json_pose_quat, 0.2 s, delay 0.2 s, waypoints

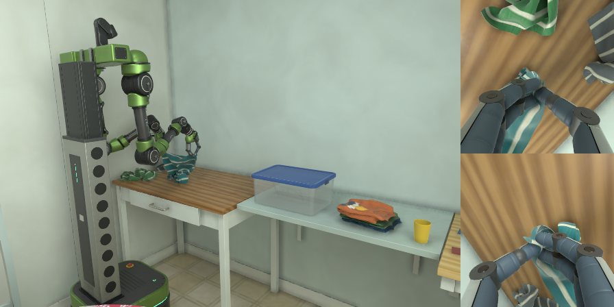R 522 -134 973, 16 3 -99, -97 18 -15, 0, tips 0 -6 142, 12 7 143, -12 6 144. L 463 125 975, 16 4 -99, 85 50 16, 0, tips 0 6 146, 12 -5 147, -12 -5 147. Base. Camera -900 -1712 1400, 73 65 -20, 66 -75 -2
{"right": {"position": [0.522, -0.134, 0.973], "rotation": [0.071, -0.638, 0.766, -0.039], "gripper": 0.000, "thumb": [0.000, -0.006, 0.142], "index": [0.012, 0.007, 0.143], "middle": [-0.012, 0.006, 0.144]}, "left": {"position": [0.463, 0.125, 0.975], "rotation": [0.059, 0.498, 0.863, 0.059], "gripper": 0.000, "thumb": [0.000, 0.006, 0.146], "index": [0.012, -0.005, 0.147], "middle": [-0.012, -0.005, 0.147]}, "base": [0.000, 0.000, 0.000]}

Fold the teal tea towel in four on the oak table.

{"right": {"position": [0.449, -0.172, 0.993], "rotation": [0.089, -0.609, 0.786, -0.054], "thumb": [0.000, 0.010, 0.132], "index": [0.012, -0.006, 0.137], "middle": [-0.012, -0.007, 0.137]}, "left": {"position": [0.427, 0.106, 0.995], "rotation": [0.075, 0.573, 0.813, 0.069], "thumb": [0.000, -0.021, 0.129], "index": [0.012, 0.017, 0.135], "middle": [-0.012, 0.017, 0.135]}}
